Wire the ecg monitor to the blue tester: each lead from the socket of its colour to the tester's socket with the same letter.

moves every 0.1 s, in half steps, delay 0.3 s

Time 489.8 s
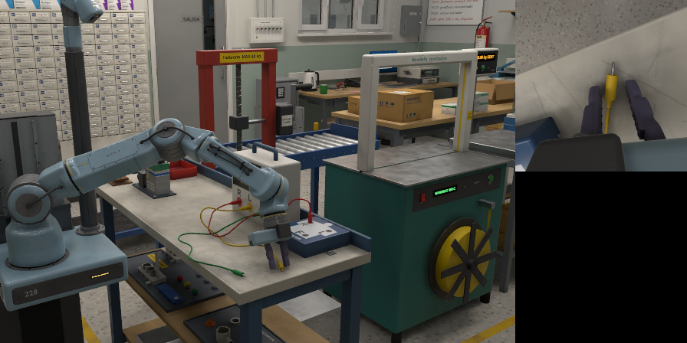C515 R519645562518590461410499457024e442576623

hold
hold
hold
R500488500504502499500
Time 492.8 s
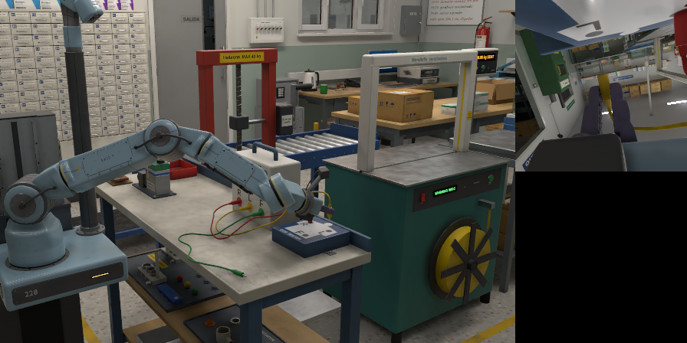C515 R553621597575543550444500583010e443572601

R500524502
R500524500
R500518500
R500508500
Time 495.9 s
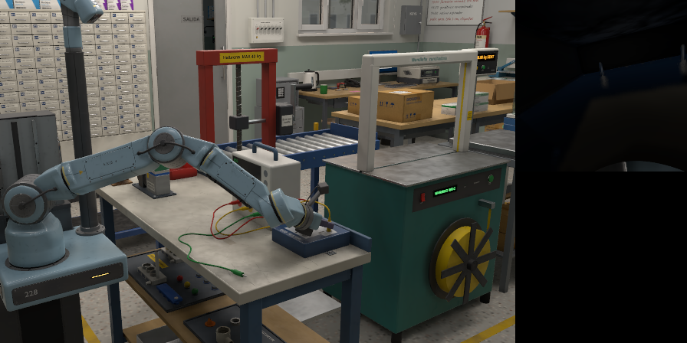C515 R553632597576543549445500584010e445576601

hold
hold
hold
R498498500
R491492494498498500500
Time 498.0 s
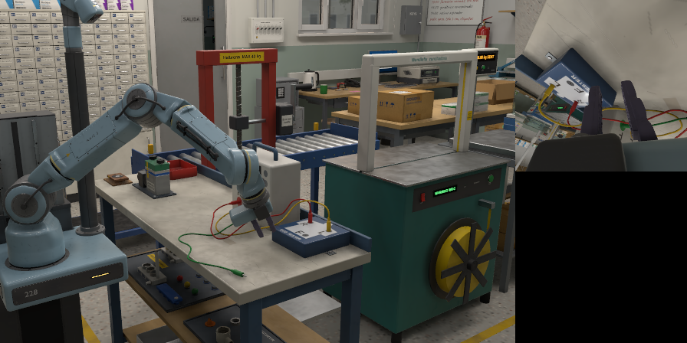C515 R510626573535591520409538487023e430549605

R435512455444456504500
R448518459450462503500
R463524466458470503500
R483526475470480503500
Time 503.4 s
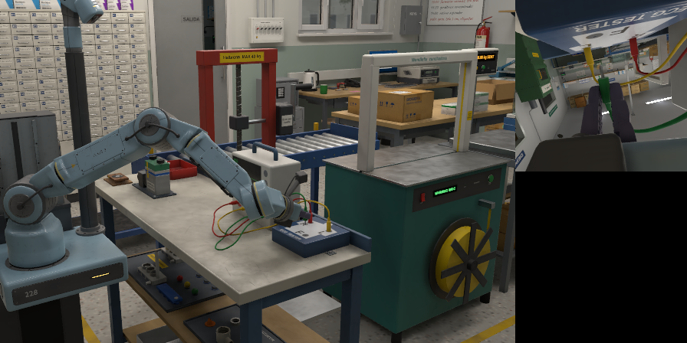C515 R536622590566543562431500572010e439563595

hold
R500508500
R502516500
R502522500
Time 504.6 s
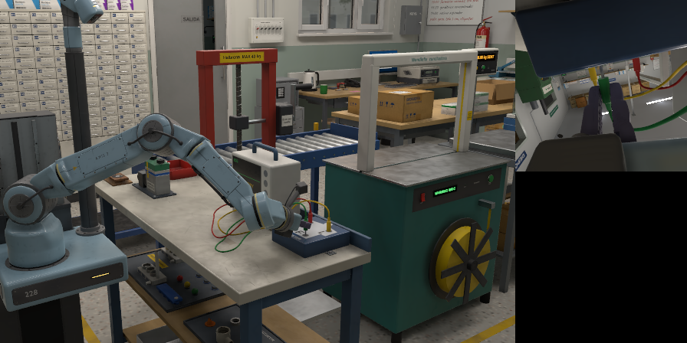C515 R536629590566543562431500573010e441567594

R498502500
R498506500
R500510500
R500516500
R500518500
R500522500
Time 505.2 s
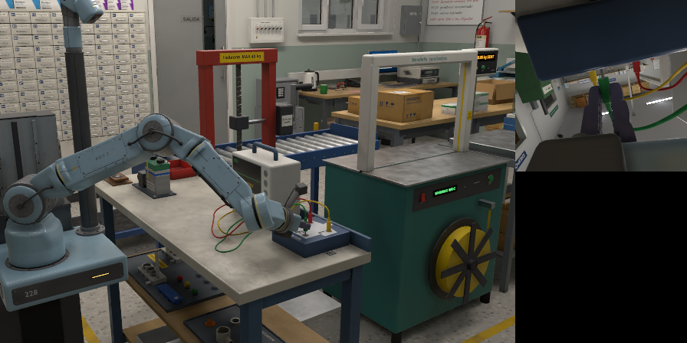C515 R536629590566543562431500573010e441567594

R500524500
R500524500
R500522500
hold
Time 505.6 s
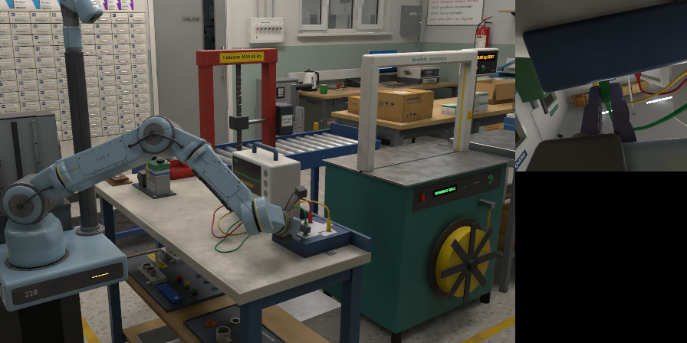C515 R536631590566542562431500573010e441568594

R500522500497500505500
hold
hold
R500512500
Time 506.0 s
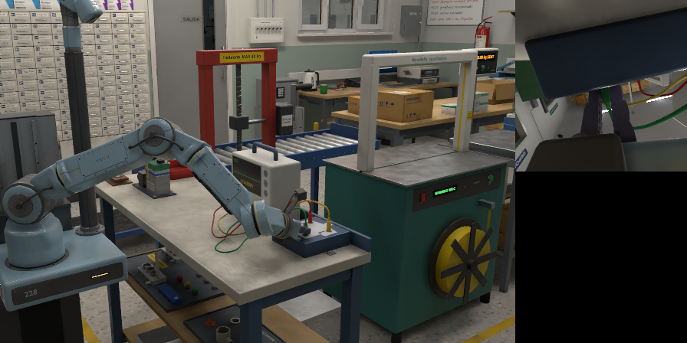C515 R536633590567541563431500573010e442569593

R500504500
R500498500
R500494500
R500492500
hold
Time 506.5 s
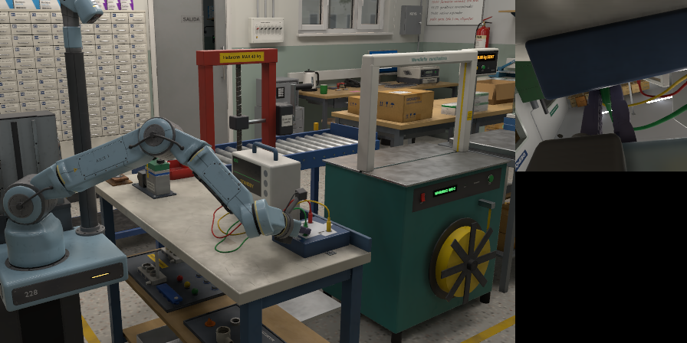C515 R536633590566542562431500573010e442569593

hold
R498500500500500500500
hold
hold
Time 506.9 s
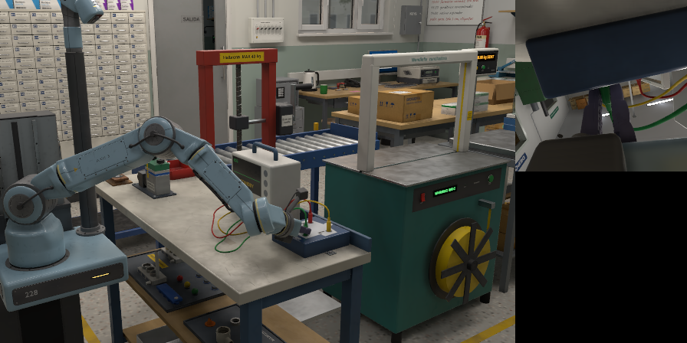C515 R536633590565544562431500573010e441569594

hold
R500500500
hold
hold
hold
R500500500500500500513
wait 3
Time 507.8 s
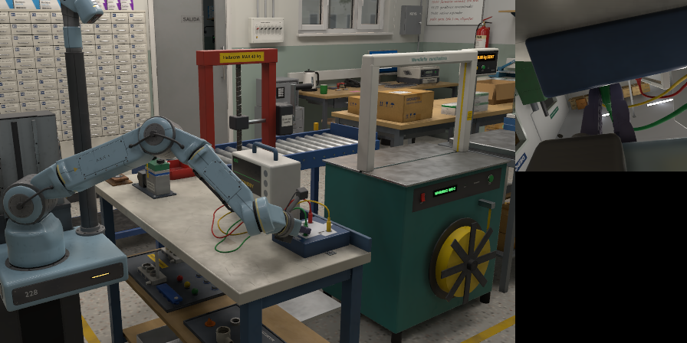C515 R536633590565544562431500573010e441569594

R498498498
R488488490
R478474478502500498500
R467458463
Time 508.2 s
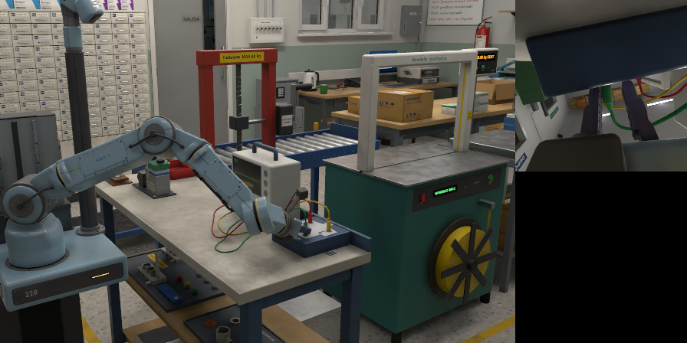C515 R536632590565544562431500573023e441569594

R459446453
R454426447
R452414448
R460420460e464450490
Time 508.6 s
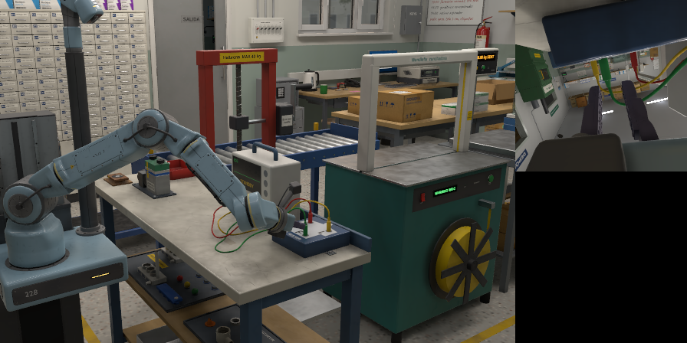C515 R530626584566543562432500573023e439563591

R470430471
R481448483
R488466488
R495484495
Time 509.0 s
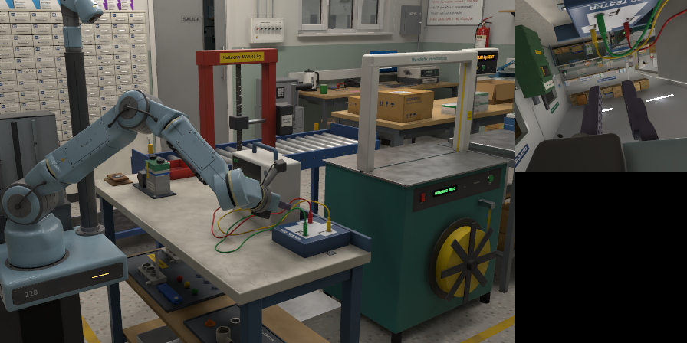C515 R522610575566543562432500573023e430551587

hold
hold
hold
hold
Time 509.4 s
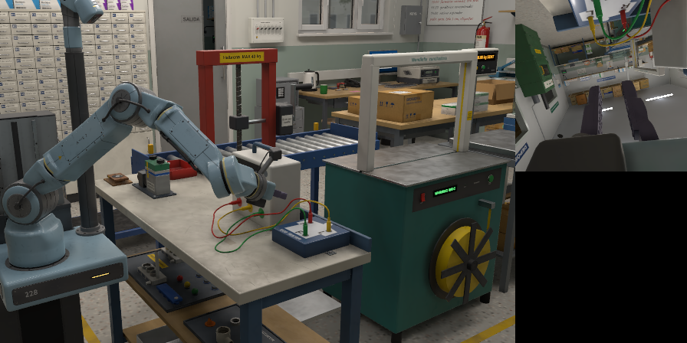C515 R519602572566543562431500573023e426546586

hold
hold
hold
hold
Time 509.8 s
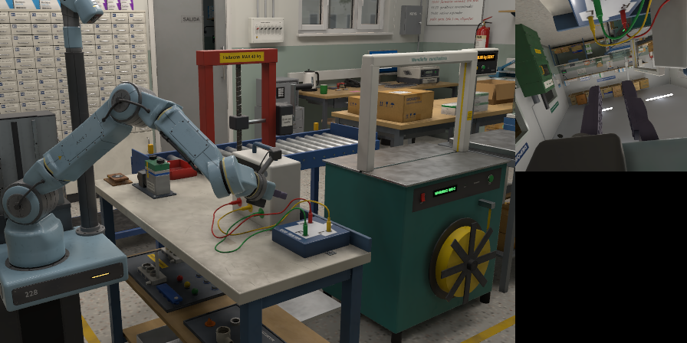C515 R519602572566543562431500573023e426546586

hold
hold
hold
hold
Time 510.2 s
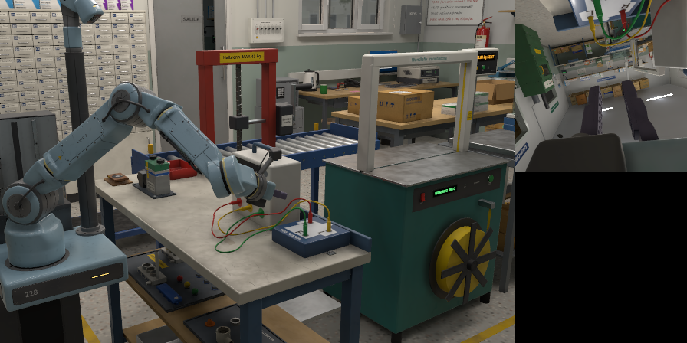C515 R519602572566543562431500573023e426546586

done
